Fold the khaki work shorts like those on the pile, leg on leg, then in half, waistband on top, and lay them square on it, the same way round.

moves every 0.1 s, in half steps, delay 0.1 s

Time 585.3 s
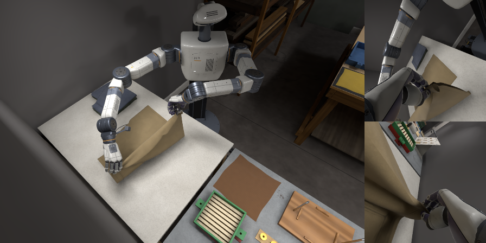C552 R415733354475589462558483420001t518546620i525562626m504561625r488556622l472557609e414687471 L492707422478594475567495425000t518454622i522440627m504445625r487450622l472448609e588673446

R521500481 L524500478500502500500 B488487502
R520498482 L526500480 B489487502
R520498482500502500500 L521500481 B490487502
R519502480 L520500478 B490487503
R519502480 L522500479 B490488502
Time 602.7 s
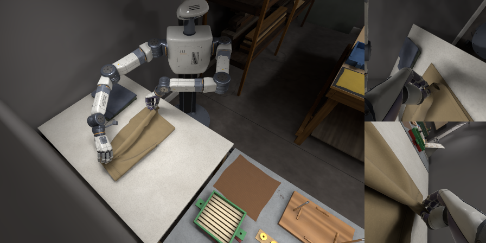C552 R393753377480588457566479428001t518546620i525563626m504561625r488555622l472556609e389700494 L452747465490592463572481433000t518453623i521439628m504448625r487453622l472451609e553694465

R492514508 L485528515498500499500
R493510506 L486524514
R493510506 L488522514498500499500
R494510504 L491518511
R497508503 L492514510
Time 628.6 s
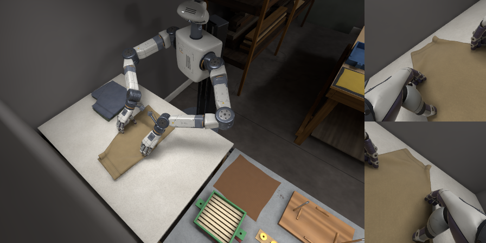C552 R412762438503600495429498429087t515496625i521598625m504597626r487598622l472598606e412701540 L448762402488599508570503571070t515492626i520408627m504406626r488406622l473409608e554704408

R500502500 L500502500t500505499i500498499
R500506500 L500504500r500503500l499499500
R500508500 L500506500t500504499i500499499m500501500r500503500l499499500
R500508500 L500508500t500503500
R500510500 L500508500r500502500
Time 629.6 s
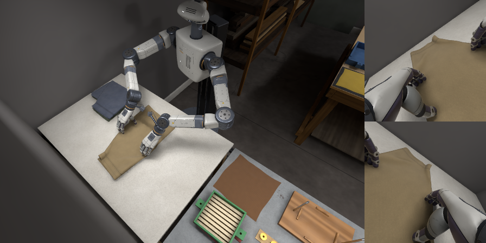C552 R412763438502600495429498429087t514496624i521598626m504597625r487597622l472597606e413702539 L448762402488599508570503571074t515497625i521407626m504407625r488411621l472410609e554704409

Rt501528501i499485501m500491500l500495502 Lt500503500i500501500r500495500l500495498
Rt502540498i499480500m500488500 Lr500494500
Rt502538496i499483500m500489500r500498500l500498501 Lt500499500i500501500m500501500r500501500l499500500
R496512498t502529494i500486498m500490499r500494500l500494501 L498510499t500489500i500505501m500504500r500504500l500501500
Rt501519493i500482496m500481498r500482500l500483501 Lt501478499i500511501m500507500
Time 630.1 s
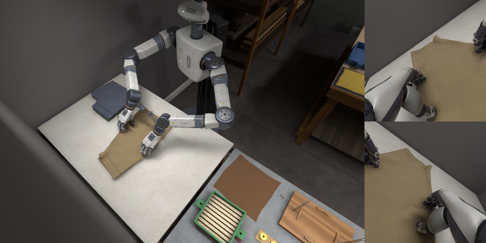C552 R413763438503600495429498429037t517530624i520578626m504586625r487590622l472592608e413702539 L448762402488599508570503571074t515496625i521407626m504407625r488408621l473410609e554704409

Rt499504498i500487497r500479500l500480501 Lt501475498i500512500m500508499r500503500
R500508500t499496501i500493499m500490500r500487500l500487500 L500510500t501471495i500514499m500510499r500504500l499500499
Rt499483504i500508501m500504501r500502500l500503501 Lt500481496i500512498m500512499r500510500l499506499
Rt499472504i501519502m500514502r500513500l500514500 Lt499492498i500510499m500513500r500515500l499510499
Rt499470502i501522501m500516501r500517500l501516499 Lt499501500m500512500r500515500l499512499
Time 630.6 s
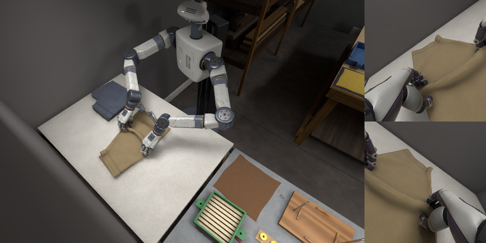C552 R412763438502600495429498429024t516532622i520569624m504573624r487574622l472577610e413702539 L448763402488599507570503571029t517466622i521426625m504418624r488416621l473418611e554704409

Rt499472501i501520500m500515501l501509499 Lt499505501m500509500r500512500l499509499
Rt499478499i500513499m501511500 L500510500t499505502r500509500l500507500
Rt499484499i500509499m501508500l500502500 Lt499505502r500507500
Rt499489499 Lt499504501i500499500l500503500
Rt500505501i500496501m500499500r500495500l500497500 L502512501t499505501i500498500m499500501r500502500l500499500
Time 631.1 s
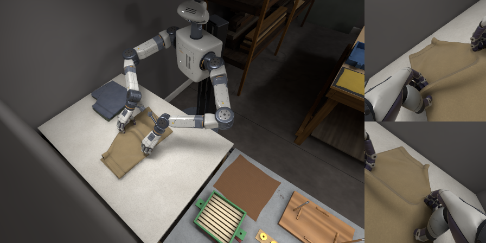C552 R412763438502600495429498429077t515500624i521593625m504592625r487589622l473589609e413702539 L448763402487599507570504571026t516471623i521430625m505429624r488430622l472430609e554705409

Rt501522500i500487501m500494500l500497500 Lt499511501i500492500m499494501r500494501l500492501
R500510500t502537497i499479500m500490500l500498500 Lt499518501i500487501m500487501r500487500l500483501
Rt503543493i499478498m500488499l499502499 Lt499519501i500486501m500485501r500487500l500483500
Ri499482498m500487499r500494500l499497498 L501512498t499518500i500491500m500486500r500485499
Rt500513497i500488498m500487499r500488500l499491498 Lt500515500m500490500r500489499
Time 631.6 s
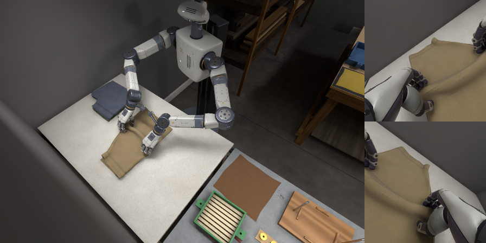C552 R412763438502600495429498429028t517535621i520573624m505582624r487584622l474583611e413702539 L448762402488599507570504571052t515485624i521416626m504418625r487419622l472413610e554705409

R500510500t499497501i500494499m500490500r500486500l499488498 Lt500513500m500492500r500491499l500499499
Rt498492503i500496500m500493501r500488500l499490499 L500510500t499511500l500499499
Rt499492503i500499501m500497501r500495500l500496500 L500510500t499501500i500501500m500498500r500503501l500501500
R500510500t499486503i500507501m500503501r500505500l500504501 Lt500489500i500504500m500503500r500509501l500503499
Rt499479503i500515501m500509501r500512500l501511501 Lt501476498i500509500m500506500
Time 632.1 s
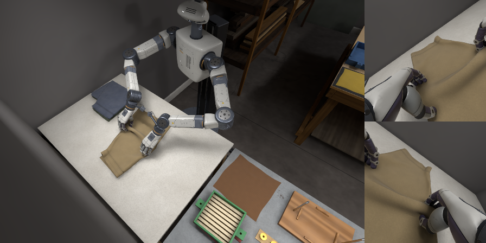C552 R412763438502600494429497429021t516534622i521566624m504572624r487568622l472570609e413702539 L448763402488599508570503571068t515496624i521414625m504411625r487410621l473415610e554704409

Rt499477502i500517501m500511501r501512500l500515500 Lt502466495i500515499m500509500
Rt499478501i500515500m500511500r500510499 Lt501471495m500508500r500505500l500501499
Rt499481500i501510500m499509500l500506499 Lt500486498i500509499m500509500r500508500l500506500
Rt499485500 Lt499499501m500509500r500511500l500509500
Rt499488500m499504501 Lt499505502i500502500r500510500l500509500
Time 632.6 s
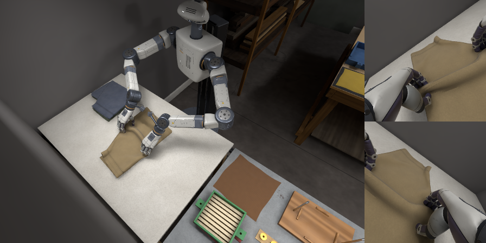C552 R412763438503600495429498429063t515509624i521587625m504586625r487584621l473586609e413702539 L448763402488599507570504571023t517464621i521430624m504422625r488423622l473422609e554705409

R502510501t500504500i500499500m500500501r500497500l500496500 Lt499506502i500499500m500504500r500506500l500504500
Rt500517499i500493500m500496500 Lt499512502i500494501m500499500r500499500l500497500
Rt502531496i499486499m500492499 Lt499518502i500489501m500495501r500492500l500493500
Rt503540491i499480498m501489499 Lt499519502i500489501m500494501r500491500l500492500
Rt502528493i499485498m500491499r500496500l500497500 L501510498t499517501m499494501r500491500l500494500
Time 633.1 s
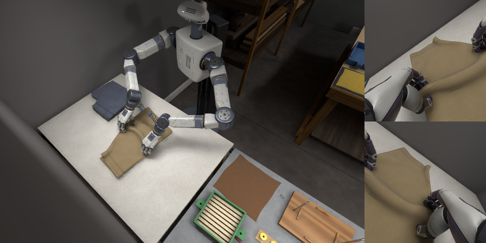C552 R413763438503600495429498429040t516525623i521578625m504582624r487581621l473582609e413702539 L448763402488599507570504571038t516476623i521423625m504423625r488423622l473422609e554705409

Rt500509498i500492499m500492500r500492500l500493500 Lt499514501m499495501r500494500l500495500
R498510499t499495503r500490500l500491500 Lt499512500m499496500r500496500
Rt499491505i500500501m500495501r500491500l500492500 Lt499510500r500497500l500499500
R500510500t499491504i500501501r500494500l500494500
Rt499493503i500502501r500496500 L500510500r500499500
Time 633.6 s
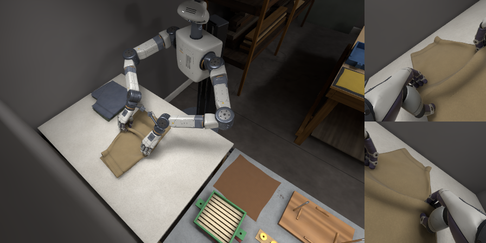C552 R412763438502600494429497429020t516536622i520568624m504574624r487569621l472571609e413702539 L448762402488599508570503571058t515491624i521418625m504417625r487416621l472416609e554704409

R500512500t499493502i500503501m500498501r500499500l500499500 Lt500495500i500502500m500501500r500507500l500505500
Rt499488502i500506501m500502501r500505500l500505500 Lt500482499i500508499m500504500
Rt499482502i501509501m500505501r500510500l500510500 Lt501470495i500514498m500507499
R502512501t499481501i501510500m500506500r500511500l500510500 Lt502468494i500515498m500508499r500504500l500502500
Rt499482501i501509500m500506500l500507500 Lt501480495m500508499r500507500l500506500
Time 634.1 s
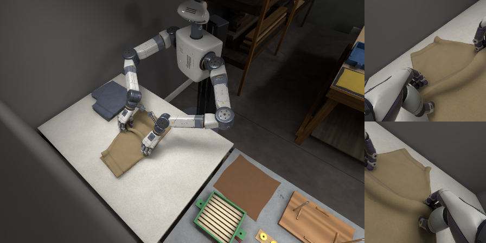C552 R412763438502600494429497429033t516527624i521573625m504575625r487575621l472577609e413702539 L448763402488599508570503571032t516473622i521428624m504422624r487422621l472421609e554705409

R500512500t499484501i500507500m500505501 Lt500496500m500508500r500509500l500508500
Rt499487500m500504501 L500510500t499505502i500501500r500509500l500509500
Rt499488500m500503501 Lt499508503i500500501m500504501r500508500l500506500
R500510500 Lt499507502m500503501r500506500l500505500
R500510500 L502512501t499506502r500505500
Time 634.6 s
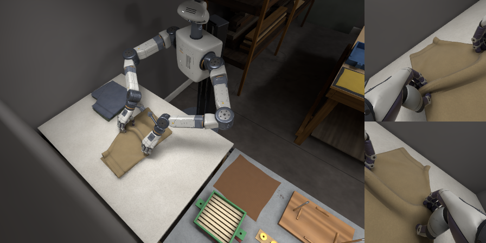C552 R412763438502600495429498429054t515511624i521581625m504580625r487580621l472582609e413702539 L448763402487599507570504571020t516467622i521434624m504429624r488431621l472431609e554705409

Rt500505500i500498500m500500501r500495500l500495500 Lt499505501i500499500m500501500r500502500l500501500
Rt501521498i500491499m500496499 L502512501t499508502i500495501m500497501r500497500l500495500
Rt502534494i500485498m500492499r500496500 L502512501503500497500t499512502i500490501m500494501r500491500l500489500
R500512500t503536491i499483497m500490498r500498500 Lt499513502i500490501m500493501r500490500l500488500
Rt502522494m500491499r500495500l500495500 Lt500513501m500493501r500490500
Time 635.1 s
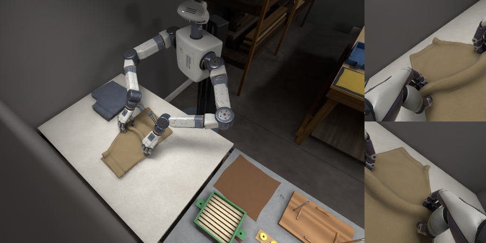C552 R412763438502600495429498429019t516537620i521568624m504574624r487575621l472577609e413702539 L448763402488599507571503571034t515475624i521426626m504427625r488427621l472423609e554705409

Rt500503500i500494500m500493500r500492500l500492500 Lt500512501m500494501r500493500
Rt499493504i500498501r500492500l500492500 L500512500t499511500m500495501r500495500
R500510500t499491504i500500501m500496501r500494500l500494500 L500510500t499510500
R500512500t499493503m500496501r500495500l500495500
Rt499494502
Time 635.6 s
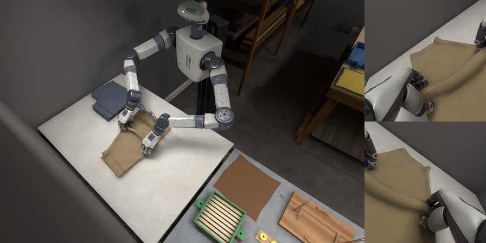C552 R412763438502600494429497429016t516536622i520564624m504569624r487566621l472568610e413703539 L448762402488599508570503571047t515485624i521423626m504423625r488421621l472420609e554704409

Rt499495502i500502501m500498501r500499500l500499500 Lt500496500i500503499m500500501r500507500l500506500
Rt499491502i501505501m500502501r500505500l500505500 Lt501485499i500508499m500503500r500508500
R500512500t499487502i501509501m500505501r500510500l500510500 Lt501474496i500512498m500506499
Rt499486502i500509501m500506501r500511500l501511500 Lt502472493i500513497m500507498r500504500l500503500
R500512500t499486501i500508500m500507500 Lt501483496i500509498m500507499r500506500l500505500
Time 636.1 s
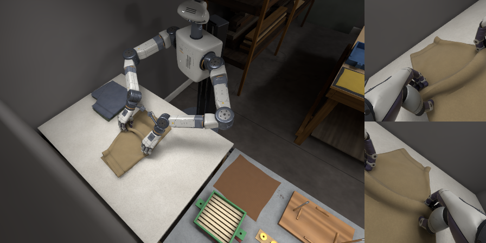C552 R412763438502600494429497429026t516529623i521569625m504570625r487570621l472572610e413702539 L448763402488599508570503571026t516470623i521432624m504426624r488427621l472426609e554705409

Rt499487501i500506501m500506501 Lt500497500i500504500r500507500l501506500
R500512500t499488501i500505501m500505501 L500510500t499506503i500501501m500503501l501506500
R500510500t500489501m500504501 Lt499507503i500500501m500502501r500505500l500504500
Rt500501500i500499499m500501500r500494500l500495500 Li500499501r500503500l500502500
Rt500510499i500495499m500498500 Lt499507502i500496501m500499501r500499500l500497500
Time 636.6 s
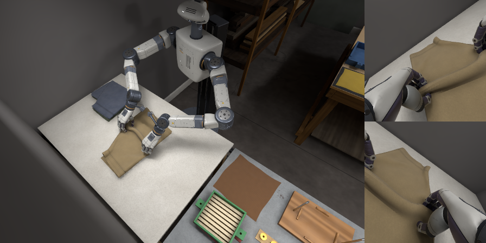C552 R412763438502600495429498429043t515518624i521576626m504576625r487575621l473577610e413702539 L448763402488599507571504571017t516466623i521436624m504431624r488434621l472433609e554705409

Rt501518497i500491498m500496499 Lt499511502i500493501m500497501r500494500l500493500
Rt502524494i500489498m500494499 Lt499511502i500492501m500496501r500493500l500492500
Rt502518495m500495499l500499500 Lt499511501m500496501r500493500
Rt500507499i500496500r500498500l500497500 Lt499510501i500497500m500496501r500495500
Rt499497502i500499501m500498501r500497500l500496500 Lt499510500r500496500
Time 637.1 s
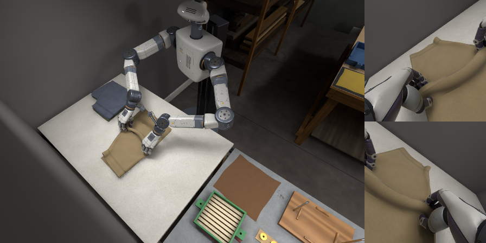C552 R412763438502600495429498429013t517540620i521566624m504571624r487569621l473572610e413703539 L448763402488599507570503571032t515475624i521428626m504429625r488427621l472425609e554705409

R500510500t499494503i500501501r500497500 Lt499509500m500497501
Rt499494502r500497500l500497500 L500510500t499508500r500498501
Rt499495502r500497500l500497500
Rt499495502r500498500l500498500 Lt500497500i500502500m500500501r500507501l500505500
Rt499493502i500503501m500499501r500502500l500502500 Lt501484498i500508499m500503500r500507500
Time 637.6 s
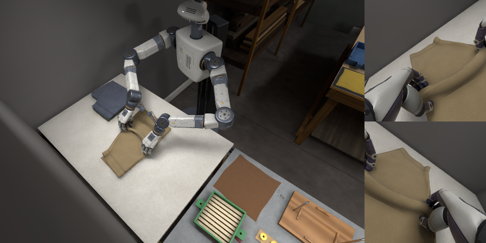C552 R412763438502600494429497429018t516535623i521566624m504570624r487565621l473567610e413703539 L448763402488599508570503571039t515482624i521428625m504428625r488425622l472425609e554705409

Rt499490502i500504501m500500501r500505500l500505500 Lt502473494i499513497m500506499
Rt499489502i500504501r500506500l500506500 Lt502471491i499514496m500507498r500505499l500503500
Rt499489501i500504500 Lt501484495i500509498m500507499r500506500l500504500
Rt499489501m500501501 L500510500t500498500i500504500m500504500r500506500l500505500
Rt499489501i500503501 Lt499504502i500502500r500505500l500505500
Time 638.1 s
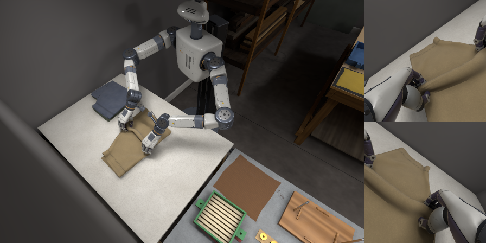C552 R412763438502600495429498429026t515528624i521569625m504570625r487570621l473572610e413702539 L448763402488599507571503571008t517459620i521438624m504434624r488434622l472432609e554705409

R500512500t500490501 Lt499505502i500501500r500505500l500504500
Rt500501500i500501500m500499500r500495500l500495500 L502512501t499504502l500502500
R500510500t501510498i500496498m500498499 Lt499506502i500497501m500499501r499500500l500498500
Rt501518496i500492498m500496499 Lt499509502i500495501m500497501r500496500l500494500
R500510500t502520495i500491498m500495499 Lt499509502i500494501m500496501r500495500l500493500
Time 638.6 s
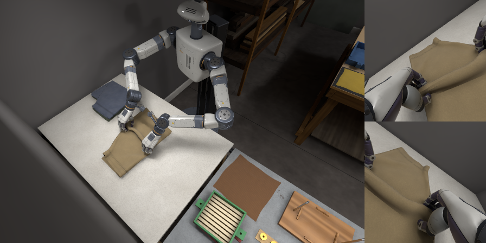C552 R412763438502600495429498429026t516528623i521568624m504569625r487567621l473568610e413702539 L448763402488599507571504571014t516466623i521437624m504436624r487436622l472436609e554705409

R500510500r500499500 Lt499509502m500496502r500495500
Rt500506499m500496500r500498500l500498500 Lt499508502m500496502r500495500
Rt499500500i500499500m500497500r500497500l500497500 L501510498t499508502m499496502
Rt499497501i500501500 Lt499508501m499496501r500497500
R500512500t499498501i500500501r500498500l500497500 Lt500499500m500499501r500506501l500506500
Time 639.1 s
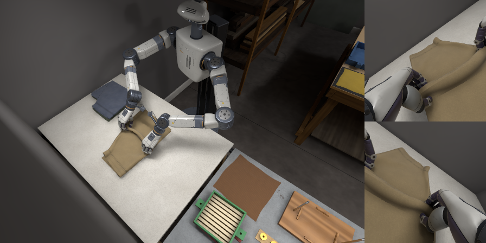C552 R412763438502600495429498429011t516539621i521563624m504567624r487564621l473566610e413703539 L448762402488599508571503571025t515473624i521433625m504433625r488431621l472430609e554705409

R500512500 Lt500493499i500502500m500501500
Rr500499500 Lt501487497i500505499m500503500r500506500
Rt500499500r500499500 Lt501484495i500507498m500503499
Rt500504499i500498499m500496500 L500510500t502480493i500510497m500505499r500503499
Rt501510497i500495499m500494500r500499500 Lt501485495r500503500l501501500
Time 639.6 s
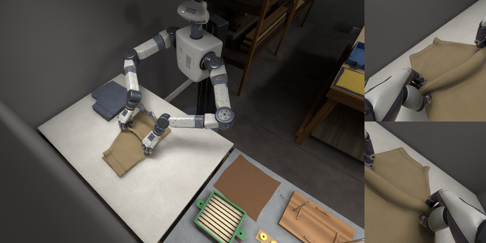C552 R412763438502600494429497429013t516537622i521562624m504566624r487562621l473563610e413703539 L448763402488599507571503571010t516462622i521437624m504436624r488436622l472436609e554705409

Rt502519493i500490497m500492499 L500510500t502479491i499512496m500507498
Rt503525488i499487495m500490497l500499500 Lt502478490i499513496m500508498r500503500l500502500
R500512500t503526487i499485495m500489497r500498500l500498500 Lt503476488i499515495m500509497r500503500
Rt503526487 Lt503475487i500516495m501509497r500504500l500502500
Ri500485495 Li500517494m501510496r500504500l500502500
Ri500484494m501489497r500498500l500498500 Lt503475487m501510497l500502500
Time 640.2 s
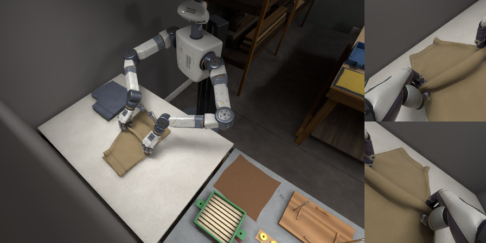C552 R412763438502600494430497429006t516542622i521560624m504564625r487559621l472561610e413703539 L448763402488599507571503571004t516458621i521439624m504438624r487439622l472439609e554705409

Rt503527486i499483494m501488497r500498500 Lt503474486i499517494r501506498l500502500
Rm501488496l500498500 Lr501506498
R500512500m500488496r500498500 L500512500t503473485i499518493m500510496l500502500
Rt504528485i500482493m500487496l500498500
Lm500510496
Rt504528485r500499500
R499512502
Rr500499500 Lm501511496r500503499
hold
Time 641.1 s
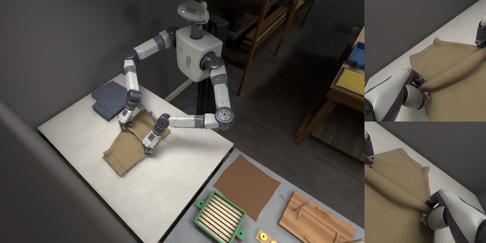C552 R412763438502600494430497429005t516542622i521560625m504563625r487557622l472558610e413702540 L448763402488599507571503571004t517458621i521439625m504439625r488443621l472442609e554705409

R500512500
R500508500r500499500 L500508500r500503499
R500502500 L500502500i499519493
R500494500 L500494500
R500486500t503529485i499481493l500499500 L500484500t503472485r500503499
R500476500m501488495 L500474500l501501500
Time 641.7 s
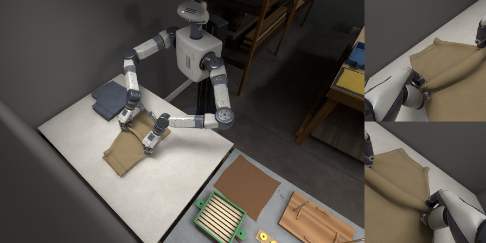C552 R412761438502600495430498429004t516542622i521560625m504561626r487557622l472558610e413702540 L448761402489599508571503571003t517458622i521440625m505440625r488444621l472442609e554704408

R499468502m501488495r500498499 L500466500m500510496
R500460500t504529484i499480492l500499500 L500462500t503471485r501502499
R498458499m501488495r500498500 L498458499i499519492m500510496r501502499l500501500
R498456499i500479492 L500456500i499520492
R500456500e497472503 L500454500t503471484m500511496
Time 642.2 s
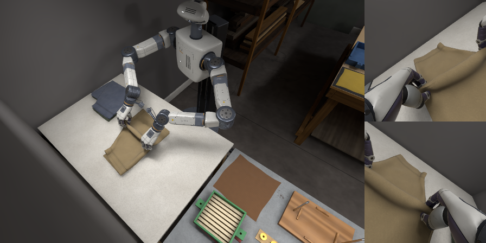C552 R412752438503600495429498429003t516543622i519561625m505560625r487555622l472556610e412698540 L448752402489599508571502571002t517458622i520439625m504441625r488445620l473443609e555701408

R500454500m500488495e497472503 L500454500l500501500
R500454500t503530484l500499500e497474501 L500454500
R500456500i499479491r501499500e498478499 L500458500t503470484i500521492
R499454497e499472497 L499456497
R500460500m500487494 L500460500e501484498
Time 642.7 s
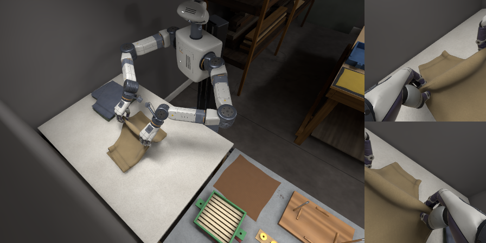C552 R412741438503600495429498429003t516542622i519560625m504560626r488554622l472555610e411691540 L448741402488599508570503571002t517458622i520439625m504441625r488446620l473444609e555698407

R500464500 L500462500i500522491m501511495l500501500e501478498
R500466500r500499499 L500466500t503469483e498482499
R502476501 L500476500e498492499
R500480500e500496500 L500480500
R500486500 L500486500
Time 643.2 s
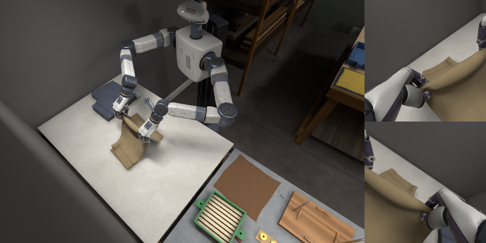C552 R412734438503600495429498429003t515542622i518561625m503560626r488554622l472555610e411686540 L448734402488599508571502571002t519458623i525440625m504441626r488446620l472445609e554694407

hold
R500496500 L500496500
hold
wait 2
R500496500 L500496500
R500486500e500488500 L500488500e500486500
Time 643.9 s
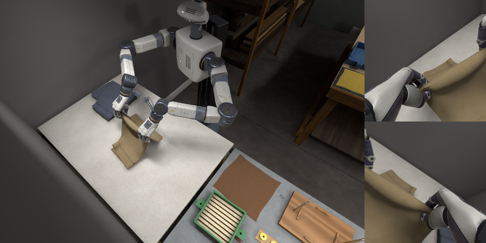C552 R412733438503600495429498429003t515542622i518561625m503560626r488554622l472555610e411687540 L448733402489599508571502571002t519458623i525440625m504441626r488446620l472445609e554694407

R500472500e500474500 L500474500e500472500
R499458502e500460500 L499460502e500458500
R501450503e500452500 L501448503e500452500
R499440502e500446500 L502438501e500448500
R500440500e500444500 L500438500e500446500
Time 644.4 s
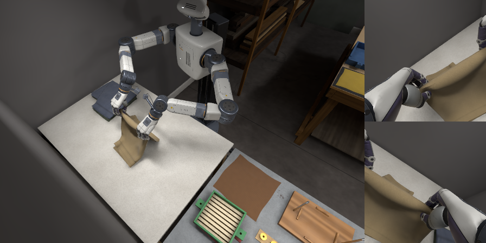C552 R412722438503600495429498429003t515542622i518561625m503560626r488554622l472555610e411677540 L448722402488599508571502571002t519458623i525440625m504441626r488446620l472445609e554685407

R500446500e500448500 L500446500e500448500
R500450500e500450500 L500450500e500448500
R500448500e500448500 L500448500e500450500
R500450500e500450500 L500450500e500450500
R502448501e500448500 L502448501e500450500
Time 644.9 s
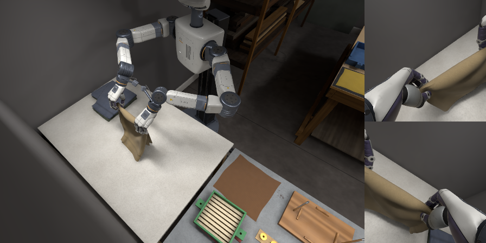C552 R412709438503600495429498429003t515542622i518560625m503560626r488554622l472555610e411664540 L448709402488599508571502571002t519458623i525440625m504441626r488446620l472445609e554672407

R502450501e500450500 L502450501e502450501
R500448500e500448500 L500448500e500450500
R500450500e500450500 L500450500e500450500
R499456502e500452500 L500456500e500450500
R499468502e499462502 L500468500e502458501
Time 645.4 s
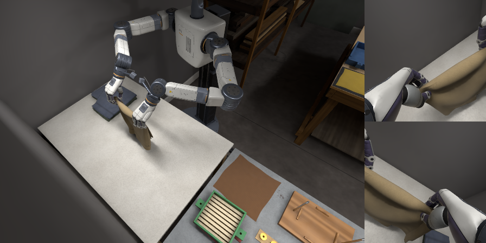C552 R412697438503600495429498429003t515542622i518561625m503560626r488554622l472555610e411652540 L448697402489599508571502571002t519458623i525440625m504441626r488446620l472445609e554660407

R499484502e499478502 L500484500e500474500
L500494500e500490500
Le500502500
hold
hold
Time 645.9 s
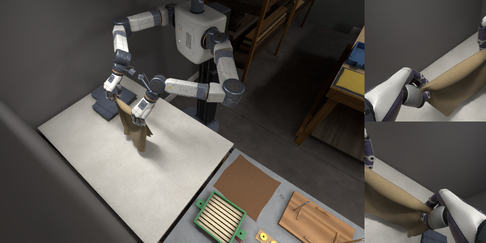C552 R412696438503600495429498429003t515542622i518560625m503560626r488554622l472555610e411649540 L448695402489599508570502571002t519458623i525440625m504441626r488446620l472445609e554657407

hold
hold
hold
hold
hold
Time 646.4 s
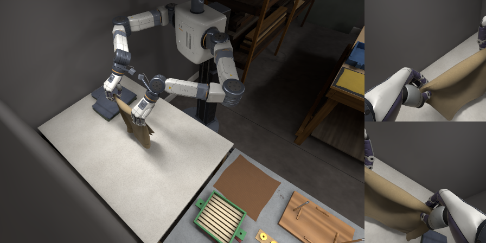C552 R412695438503600495429498429003t515542622i518560625m503560626r488554622l472555610e411649540 L448695402489599508571502571002t519458623i525440625m504441626r488446620l472445609e554657407

hold
hold
hold
hold
hold
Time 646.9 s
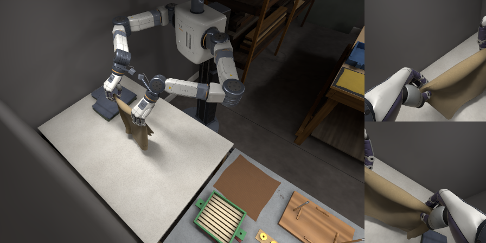C552 R412695438503600495429498429003t515542622i518560625m503560626r488554622l472555610e411649540 L448695402489599508571502571002t519458623i525440625m504441626r488446620l472445609e554657407

hold
hold
hold
hold
hold
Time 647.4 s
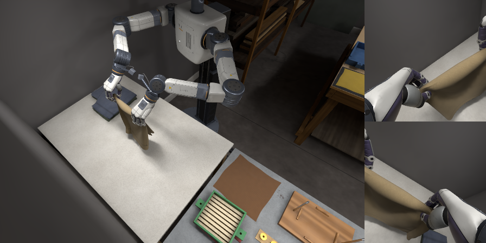C552 R412695438503600495429498429003t515542622i518560625m503560626r488554622l472555610e411649540 L448695402489599508571502571002t519458623i525440625m504441626r488446620l472445609e554657407

Li495520492
hold
Lm500512495
Li496521491
Li496522491l500501500
